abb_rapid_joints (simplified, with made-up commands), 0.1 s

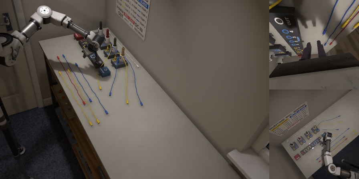R joints -40 108 111 93 -94 -100 24, 749 92 942, -17 53 -83, -95 -31 -1, 21. Torso joints 666. Base. Camera 228 -1294 2047, 42 59 -69, 86 -49 10
MoveAbsJ [-40.0,107.9,110.8,92.9,-93.7,-99.9,24.0], v10, fine, tool0;
g_MoveTo 21.2;
Set_torso [665.8];
Set_base [0.0,0.0,0.0];

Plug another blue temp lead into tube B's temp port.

MoveAbsJ [-37.7,108.9,113.6,98.1,-90.3,-101.5,23.5], v300, fine, tool0;
